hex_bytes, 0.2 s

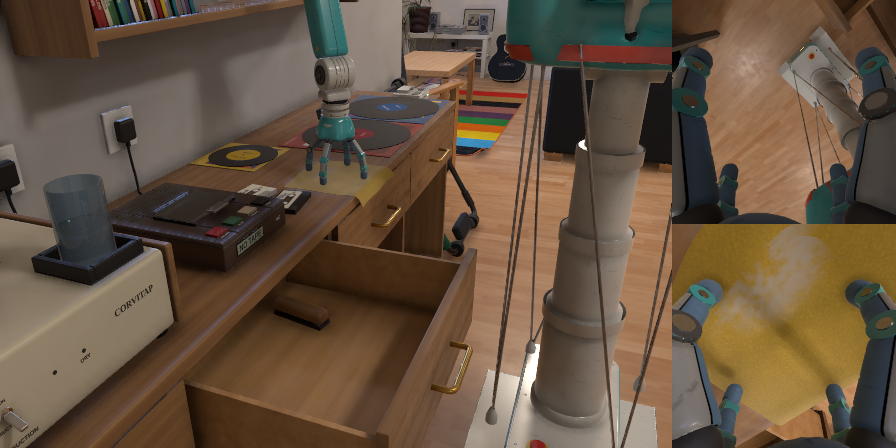R -14 437 1244, -2 100 1, 91 2 -40, 119, tips 0 -66 123, 65 0 123, 0 66 123, -65 0 123. L 343 17 755, 0 100 0, -92 0 40, 126, tips 0 73 123, 73 0 123, 0 -73 123, -73 0 123. Camera 623, -1 42 91, 100 3 0

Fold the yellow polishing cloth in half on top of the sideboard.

8298F87449287FF7FD1148008008008008008008007F4801800800800800800800800800800000800800800800800800800800800800800800
